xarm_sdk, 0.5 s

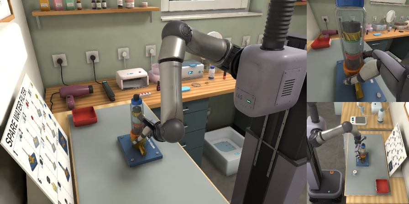R 460 -124 72, 58 -46 -67, -62 -78 0, 71, tips 13 -2 105, 20 81 105, 6 82 105, -8 34 55. Base. Camera 652 501 533, -33 -83 -45, -93 37 -1
arm.set_servo_cartesian([459.5, -123.6, 71.8, -179.7, -47.8, -38.6])
arm.set_gripper_position(749)
arm.move_thumb(12.9, -2.1, 104.9)
arm.move_index(19.6, 81.5, 105.3)
arm.move_middle(5.8, 81.5, 105.4)
arm.move_ring(-8.2, 33.8, 55.1)
base.move(0.0, 0.0, 0.0)

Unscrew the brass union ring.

arm.set_servo_cartesian([459.6, -123.7, 73.1, -180.3, -48.0, -35.9])
arm.set_gripper_position(507)
arm.move_thumb(13.0, 8.8, 104.9)
arm.move_index(19.5, 68.0, 105.4)
arm.move_middle(5.8, 68.5, 105.5)
arm.move_ring(-8.2, 33.8, 55.2)
base.move(-0.1, -0.1, 0.0)
